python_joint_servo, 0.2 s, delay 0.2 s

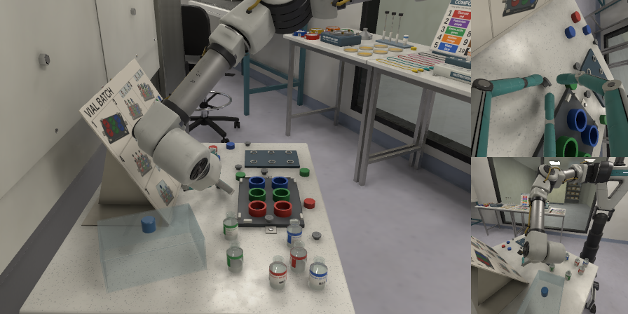R joints 82 31 -127 57 -102 96 30, 488 -463 31, -38 -70 -61, -91 15 40, 24, tips 0 -18 200, 16 9 200, -16 10 200. Torso joints 488. Base. Camera 709 395 536, -27 -85 -45, -95 31 -1
arm.servo_j([1.426, 0.547, -2.213, 0.991, -1.786, 1.674, 0.516])
arm.gripper.move(0.024)
arm.move_thumb(0.000, -0.018, 0.200)
arm.move_index(0.016, 0.009, 0.200)
arm.move_middle(-0.016, 0.010, 0.200)
torso.move(0.488)
base.move(0.000, 0.000, 0.000)

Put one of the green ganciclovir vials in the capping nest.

arm.servo_j([1.546, 0.848, -2.126, 1.285, -1.753, 1.475, 0.483])
arm.move_thumb(0.000, -0.019, 0.200)
